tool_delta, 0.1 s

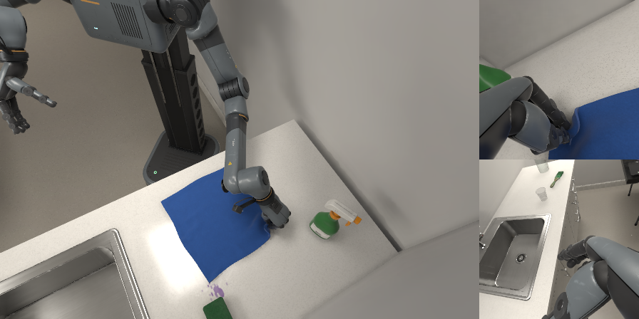R -517 627 465, 57 65 -51, -82 41 -40, 96, tips 17 -13 122, 29 106 124, 6 107 125, -18 107 121. L 132 953 280, -4 100 2, -83 -5 56, 0, tips 16 -36 124, 24 -50 125, 6 -51 126, -13 -48 121. Camera 1890, 2 88 48, 100 -3 0

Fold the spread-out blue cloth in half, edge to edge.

R500500500 L499500501510502515514t501514500i502477501m500479500r497471501
